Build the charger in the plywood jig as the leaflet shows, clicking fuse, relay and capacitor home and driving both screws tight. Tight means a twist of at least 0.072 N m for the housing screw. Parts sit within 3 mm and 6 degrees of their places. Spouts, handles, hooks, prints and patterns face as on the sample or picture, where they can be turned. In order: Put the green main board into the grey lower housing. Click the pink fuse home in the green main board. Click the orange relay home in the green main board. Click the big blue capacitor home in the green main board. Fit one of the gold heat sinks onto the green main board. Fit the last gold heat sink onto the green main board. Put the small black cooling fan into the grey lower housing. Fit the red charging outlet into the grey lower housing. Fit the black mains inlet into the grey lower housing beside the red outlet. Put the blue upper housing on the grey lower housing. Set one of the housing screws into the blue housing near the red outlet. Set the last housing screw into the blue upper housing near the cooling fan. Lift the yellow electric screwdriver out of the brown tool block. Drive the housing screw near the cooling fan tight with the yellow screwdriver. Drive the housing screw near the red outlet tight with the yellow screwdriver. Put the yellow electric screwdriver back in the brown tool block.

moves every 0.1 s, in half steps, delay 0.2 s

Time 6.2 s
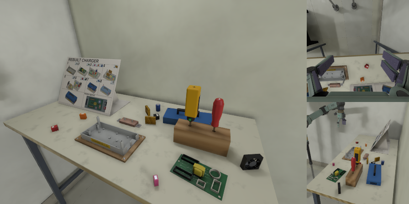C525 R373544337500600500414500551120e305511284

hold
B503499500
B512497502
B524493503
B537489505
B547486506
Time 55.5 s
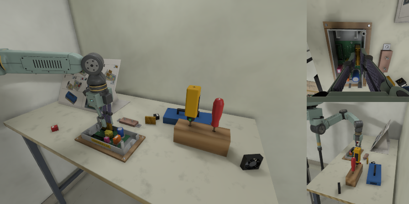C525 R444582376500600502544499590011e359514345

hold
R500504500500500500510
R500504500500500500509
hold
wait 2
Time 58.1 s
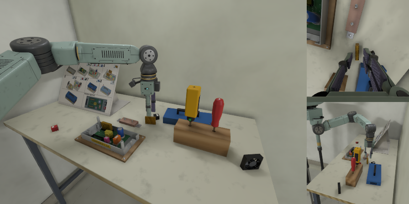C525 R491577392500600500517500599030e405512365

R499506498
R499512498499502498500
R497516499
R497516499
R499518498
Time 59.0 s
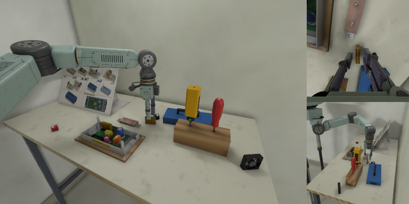C525 R490582391501600500518500598030e403514366

hold
hold
hold
hold
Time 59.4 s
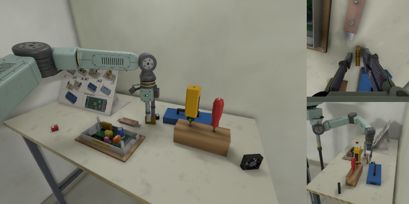C525 R490585391501600500518500598030e403515366

hold
hold
hold
hold
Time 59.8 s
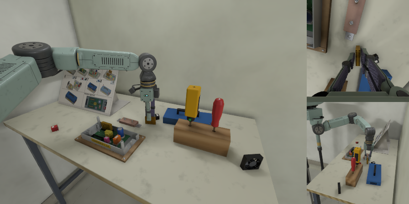C525 R490584391501600500518500598014e403515366

R500486500
R496470497
R479454488500506500500
R457446478498512501500
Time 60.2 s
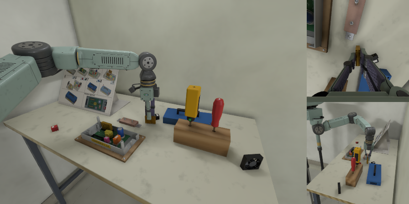C525 R490583391501600500518500598012e403515366

R434450467498516501500
R418460457500518500500e418482470
R412470453500518500500
R409474452498516501500
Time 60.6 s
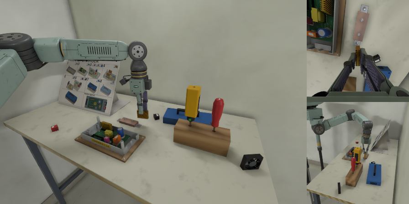C525 R480572386501600500527500596011e395509362

R408478450498512501500
R408482450499510503500
R406492451499508503500
R409504452498508501500e417516441
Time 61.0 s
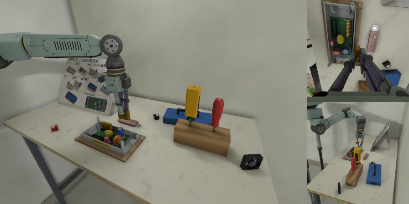C525 R461567375501600501537499593011e375506353

R413518457498508501500
R428528465498506501500
R451534476498504501500
R474530488
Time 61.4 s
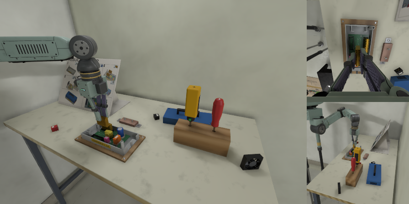C525 R442569366501600501542499591011e357508340

R489518496498502501500
R497506499
hold
hold
